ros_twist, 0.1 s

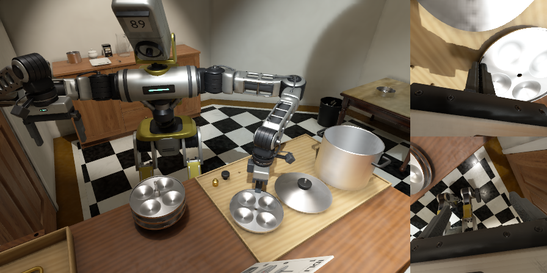R 340 -280 258, 0 0 -100, 0 -100 0, 110. L 406 314 33, 0 0 -100, 92 -39 0, 4. Base. Camera 968 60 638, -83 11 -55, 14 99 -2

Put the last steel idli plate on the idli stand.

right_twist: {linear: {x: 0.000, y: 0.000, z: 0.000}, angular: {x: 0.00, y: 0.00, z: 0.00}}
right_gripper: {position: 0.110}
left_twist: {linear: {x: 0.001, y: 0.003, z: -0.005}, angular: {x: 0.00, y: 0.00, z: 0.00}}
left_gripper: {position: 0.000}
cmd_vel: {linear: {x: 0.000, y: 0.000}, angular: {z: 0.00}}
